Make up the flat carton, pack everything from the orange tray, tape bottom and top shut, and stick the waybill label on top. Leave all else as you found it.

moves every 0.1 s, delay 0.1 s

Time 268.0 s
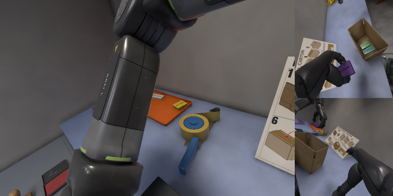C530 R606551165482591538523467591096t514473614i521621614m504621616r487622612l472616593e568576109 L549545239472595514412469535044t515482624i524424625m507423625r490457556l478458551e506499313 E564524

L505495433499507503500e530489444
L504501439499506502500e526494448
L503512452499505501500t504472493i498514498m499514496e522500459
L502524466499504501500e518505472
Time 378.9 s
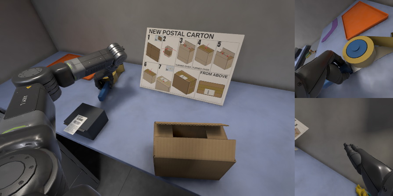C545 R638549283522582553531443576030t555604574i526644596m504653602r482643601l460624584e624558168 L441616399500600500598500480016t517471624i520439626m504440626r487442622l472443609e417562331 E537539

L502469507t499478493i500515495e507489505
L502467509
L503466512
L504466515
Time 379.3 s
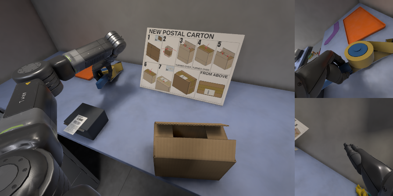C545 R638549283522582553531443576030t555604574i526644596m504653602r482643600l460624584e624558168 L441604403500600500598500480016t517470624i520438626m504440625r487442621l472443609e421558333 E537539

L505467517
Rr500500499 L504468520
L504468519
Rr500500499 L503468515
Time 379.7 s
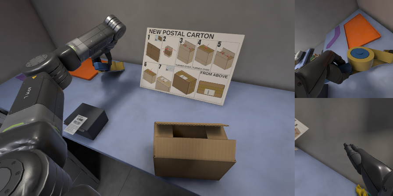C545 R638549283522582553531443576030t555604574i526644596m504653602r483641602l460624584e624558168 L443593410500600500598500480016t516471624i520438626m504440625r487442621l472444609e430554337 E537539

Rr500504495 L501465508502502500500
L498462498503505499500
L493459489506510497500e472488490
L488458480509516494500t499478493i500516494m500507497r500501500e452492480
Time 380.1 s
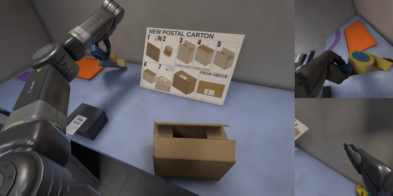C545 R638549283521582553531443576030t555604574i526644596m504653602r483641602l460624584e623558168 L443580412502600501597499476016t515471624i520438626m504440625r487443621l472444609e428548336 E537539

L484458474511522492500e442497472
L481457470512526490500
L481457469513527490500
L481455468514528491500
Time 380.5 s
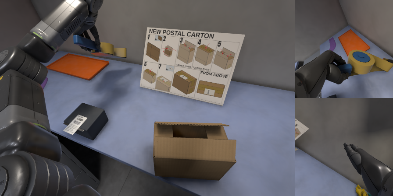C545 R638549283522582553531443576030t555604574i526644596m504653602r483642602l460624584e624558168 L437564403515598513584494447017t514471624i521439626m504440625r487442622l472444609e405548323 E537539

L482454467515528493500
L483454465516527495500
L484452464518525498500
L485451463519525501500
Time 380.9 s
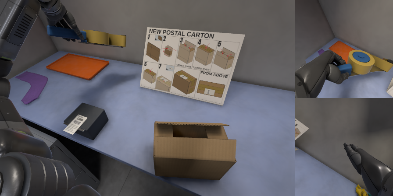C545 R638549283522582553531443576030t555604574i526644596m504653602r483642602l460624584e624558168 L429544389531592525555505416017t514471624i521439626m504440625r487442622l472444609e391552308 E537539

L488451462521524504500
L492453463521523506500
L496456465521521509500e490512485
L501459467521520511500e495510491
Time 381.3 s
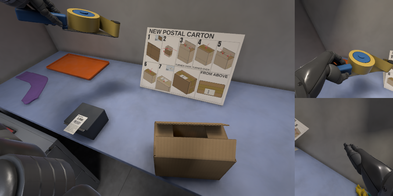C545 R638549283522582553531443576030t555604574i526644596m504653602r483642602l460624584e624558169 L425525375533585540523533409017t514472625i521439626m504441625r487442622l472444609e385557299 E537539

L506463469520520514500e498507495
L510466472520520516500e499503499
L515470474519519518500t503476492i499513495
L519474477518518519500
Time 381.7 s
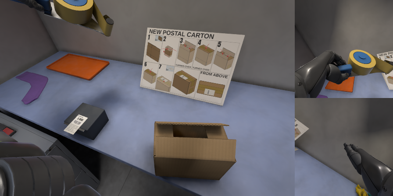C545 R638549283522582553531443576030t555604574i526644596m504653602r483642602l460624584e624558169 L428512364528579554488559420017t513472625i521440626m504441625r487442622l472443609e385558299 E537539

L524479479516517520500
L527482482516517520500
L531486484515518521500
L534489486514519521500
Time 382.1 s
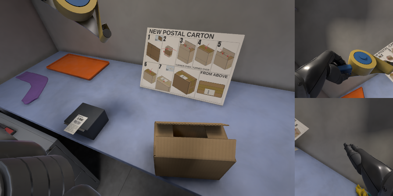C545 R638549283522582553531443576030t555604574i526644596m504653602r483642602l460624584e624558169 L437505358520574565457566438017t513472625i520441626m504441625r487442622l472443609e386556302 E537539

L538492487514519521500
L540494489513519521500t505476492m501506498
L543497491512520521500
L546499493511521521500
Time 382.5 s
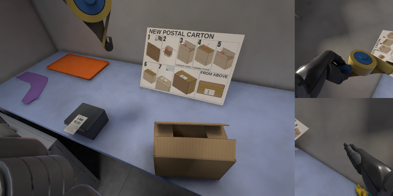C545 R638549283522582553531443576030t555604574i526644596m504653602r483642602l460624584e624558169 L454503353517565574421554470017t513472625i520441625m504441625r487442622l472443609e390551308 E537539

L549502495510522520500
L551503496510523519500
L553505497509525517500
L554506498507526516500e522486520
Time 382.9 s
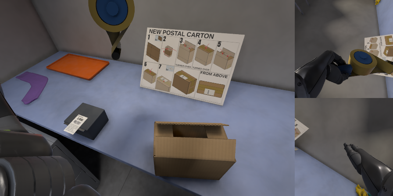C545 R638549283522582553531443576030t555604574i526644596m504653602r483642602l460624584e624558168 L472504351522561576406534500017t514472625i521441626m504441625r487442622l472443609e398545317 E537539

L557508499505527515500e528482522
L559509500504527514500t505476491l499500500
L563511501503529513500
L564511502502529512500
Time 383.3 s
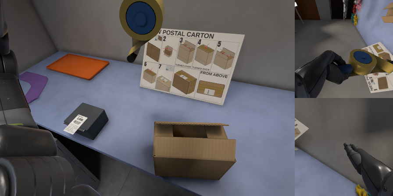C545 R638549283522582553531443576030t555604574i526644596m504653602r483642602l460624584e624558168 L496508351536562569408512538016t514472624i521440626m504440625r487442622l471443609e412538327 E537539

L550508501501523509500t504476492m500506497l501501500
L526504500501513505500
hold
hold
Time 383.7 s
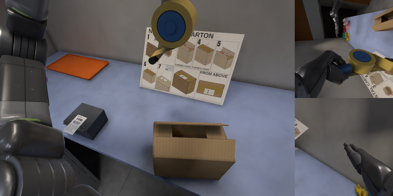C545 R638549283521582553531443576030t555604574i526644596m504653602r483642602l460624584e623558168 L512512351546566559421501561016t516471624i521439626m504440625r487442622l472443609e422536332 E537539

hold
hold
hold
hold
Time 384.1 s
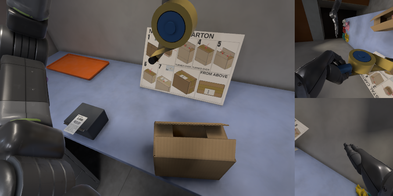C545 R638549283522582553531443576030t555604574i526644596m504653602r483642601l460624584e624558168 L512512351547566559421501561016t516471624i521439626m504440625r487442622l472443609e423536332 E537539

L500498499
hold
L499498499
hold
Lt502477492i499515494m500507497
hold
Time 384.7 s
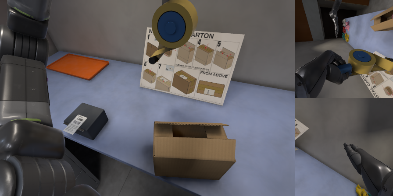C545 R638549283521582553531443576030t555604574i526644596m504653602r483642601l460624584e623558168 L512512352547566559421501561016t516471624i520439626m504440625r487442622l472443609e423536332 E537539

B500495504
B499486511
B498477520
B498468527
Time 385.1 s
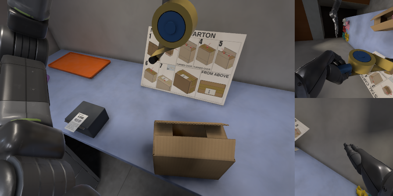C545 R639548283522582553531443576030t555604574i526644596m504653602r483642601l460624584e624558167 L513512351547566559421502561016t515471624i520439626m504440625r487442622l472443609e424536331 E537539

B498460534
B497452540
B497446545
B498441550
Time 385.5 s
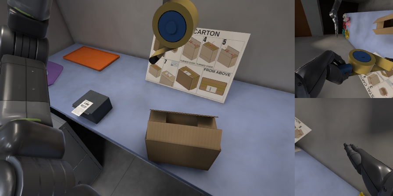C545 R639549283522582553531443576030t555604574i526644596m504653602r483642601l460624584e621558168 L513512351547566559421501561016t515471624i520439626m504440625r487442622l472443609e423536335 E537539

B498438553
B498435554
B498435554
B498436554
